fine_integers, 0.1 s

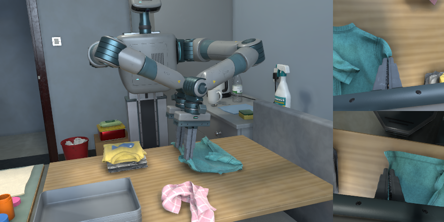R 445 54 30, 1 -15 -99, -7 99 -15, 4. L 635 42 50, 2 -15 -99, 20 -97 15, 3. Base. Camera 1679 -246 478, -95 20 -23, 21 98 -5
44511,5409,3010,-1070,31231,-2428,377,63507,4192,5012,29754,3032,22,292,0,0,0

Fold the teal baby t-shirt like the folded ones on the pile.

44524,6279,3704,-1076,31139,-3678,0,63421,5952,6387,29021,2317,-23,582,0,11,0
